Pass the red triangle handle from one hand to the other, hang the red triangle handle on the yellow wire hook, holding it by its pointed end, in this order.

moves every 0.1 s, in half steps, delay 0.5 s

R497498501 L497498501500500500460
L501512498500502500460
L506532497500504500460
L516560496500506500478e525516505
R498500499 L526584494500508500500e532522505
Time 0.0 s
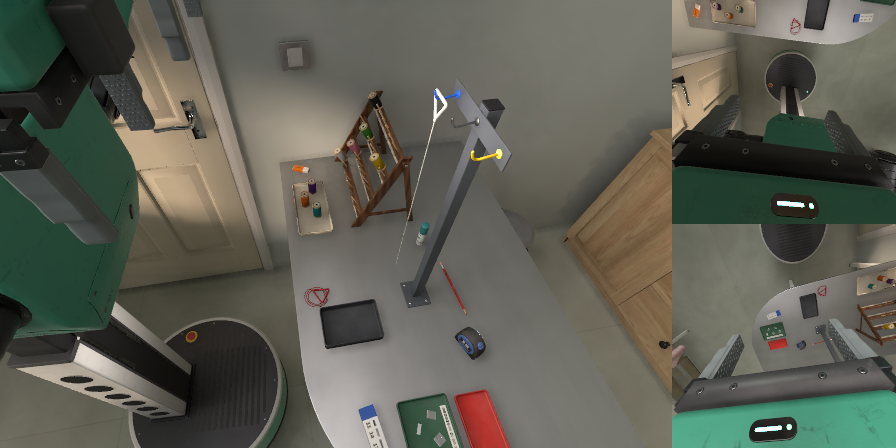C553 R457549301500600500490500600110e441515211 L450554369500600501510501401110e420516454

L530600492500510500500e542528504
L531604490500512500500e548532500
L530604492499512497500e549534499
L530604492499510497500e550534497
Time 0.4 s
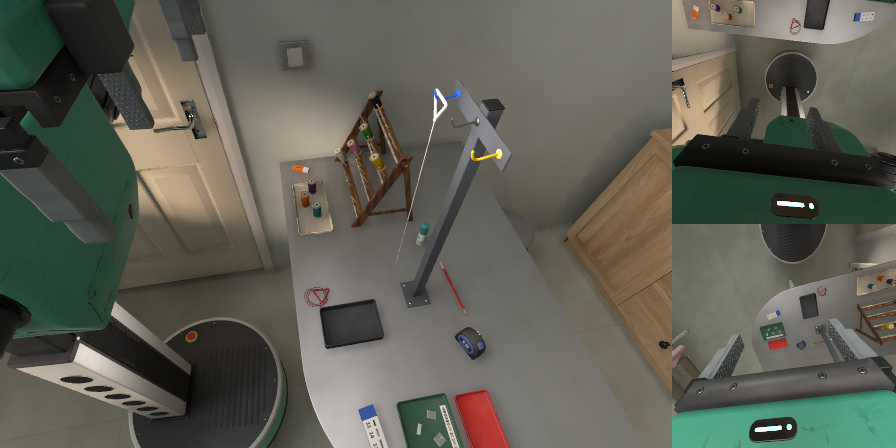C553 R456549301500600500490500600110e441515211 L452559368500600501508501400058e422517454

L529604494500510500500e551536492
L531606495500512500500e552538491
L532604493498512499500e553542489
L532606493499512497500e555544488
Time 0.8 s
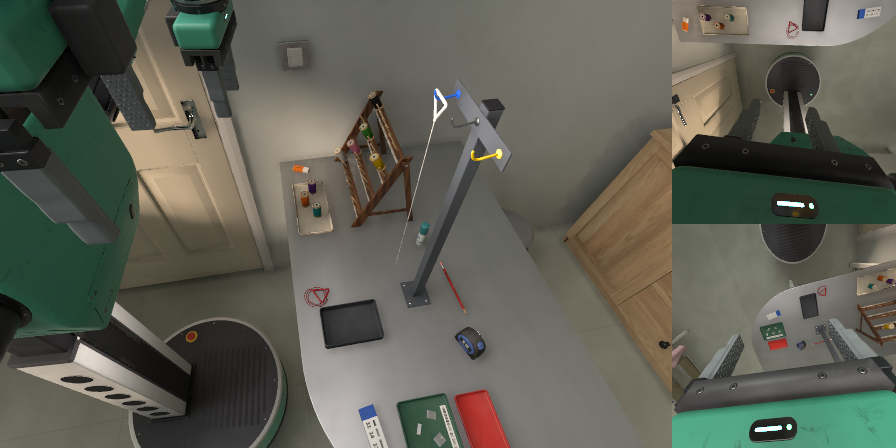C553 R457550301500600499490500600110e441515211 L459580367500600501500501400058e430523455

L529606494501510498500e555546486
L528606495500510500500e552546482
L528604495498512499500
L530606496499512497500
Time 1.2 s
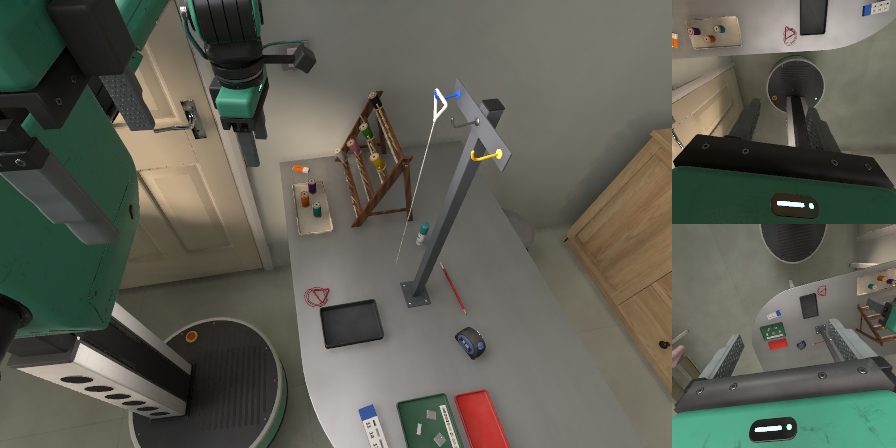C553 R457549301500600499490501600110e441515211 L465602365500600501492501400058e441530453

L530606496501510498500
L530604496501510498500e546556476
L529606498498512499500e542558476
L527606497498512499500
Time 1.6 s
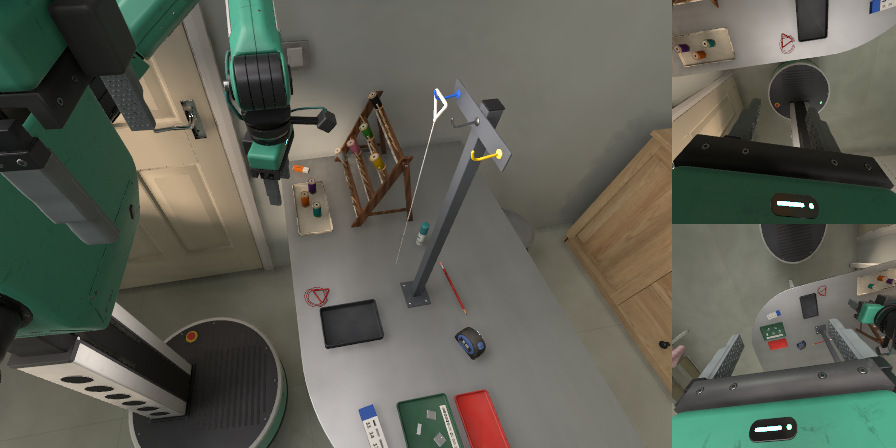C553 R457549301500600499490501600110e441515211 L472625364499600500484500401058e452539450

L526604499501510498500
L526604499501510498500
L523606500499512497500e530566476
L522608499499512497500e528568472
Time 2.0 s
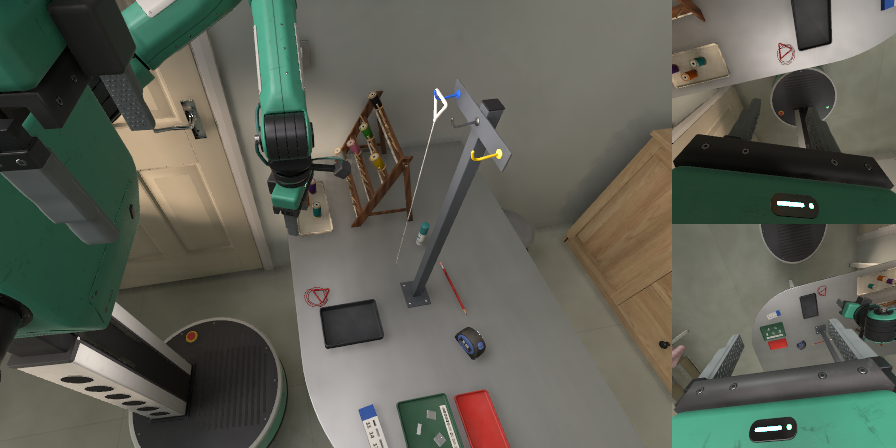C553 R457550301500600499490501600110e441515211 L479647363500600500476500403058e462552445

L519606499500510500500e523580476
L516608500500510500500e514600492
L513606501498510499500e508600491
L509608501499508497500e505590487
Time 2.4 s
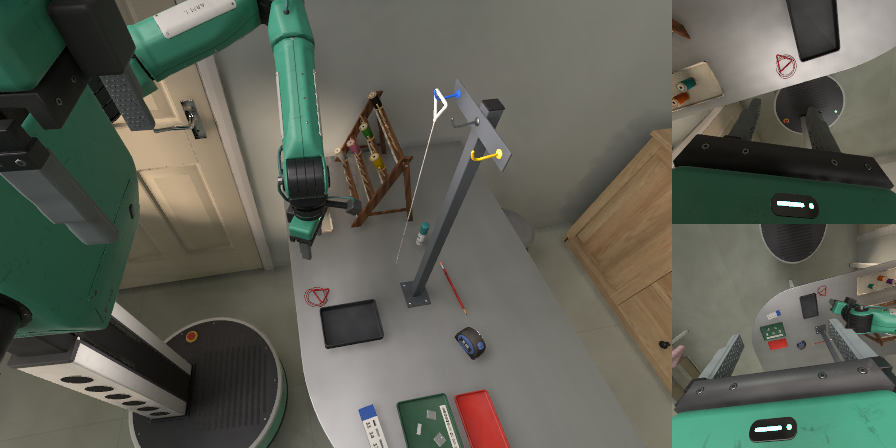C553 R457549301500600500490500600110e441515211 L485670362500600500468500405058e470565441

L504606500e496602491
L503596499e492592493
L502576501
L500552500
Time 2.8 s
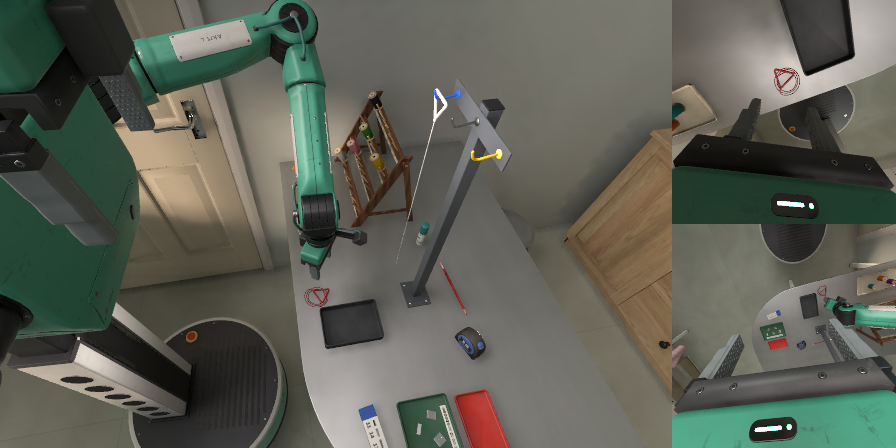C553 R457549300500600500490500600110e441515211 L489693362499600500460500408058e475583436

L497530501
hold
L499500502500500500500
hold
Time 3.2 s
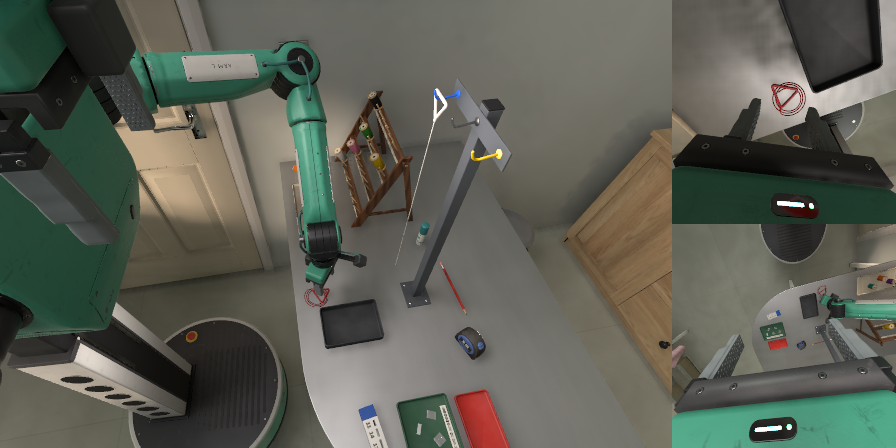C553 R457550301500600500490500600110e441515211 L490715362500600500458500409058e475602434

hold
L498510499
L496528500
L494542499
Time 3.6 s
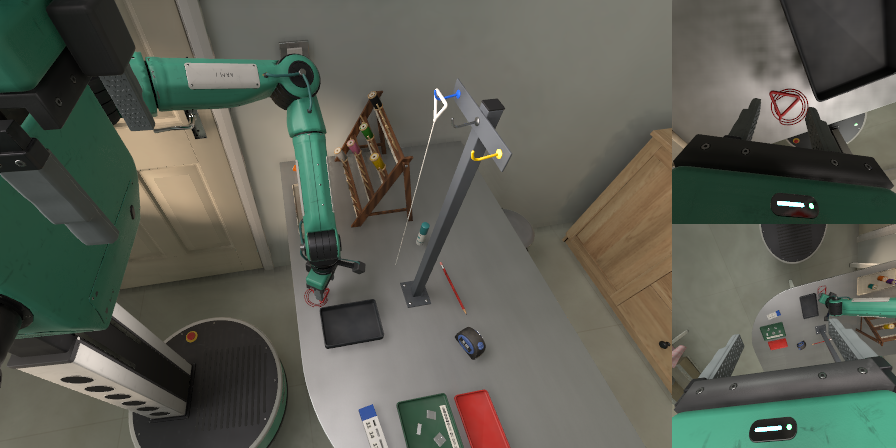C553 R457549300500600500490500600110e441515211 L490721362500600500458500409058e474608432

L496546500
L497540498
L496530500e491532495
L497516501e490524501
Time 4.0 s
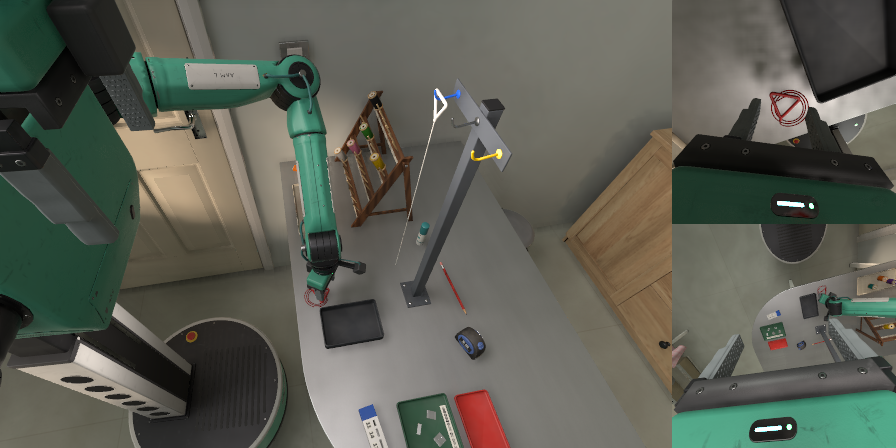C553 R457549301500600500490500600110e441515211 L491722362500600500458500409058e474608432

hold
L499500502
L499500502500500500460
L497500501500500500460
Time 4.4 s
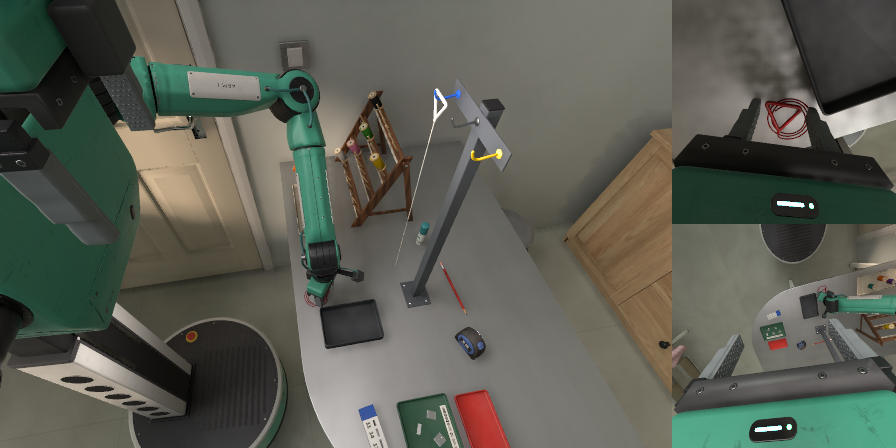C553 R457549300500600500490500600110e441515211 L490731362500600500458500409058e474615429

L497498501500500500460
L497500501500500500490
L499500502500500500490
L498498499500500500490
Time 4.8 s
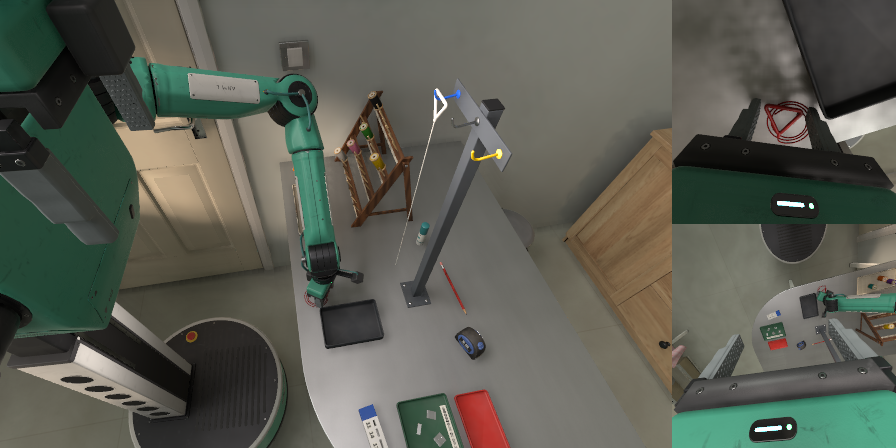C553 R456549301500600500490500600110e441515211 L490733362500600500458500409058e473618430

hold
hold
hold
hold
hold
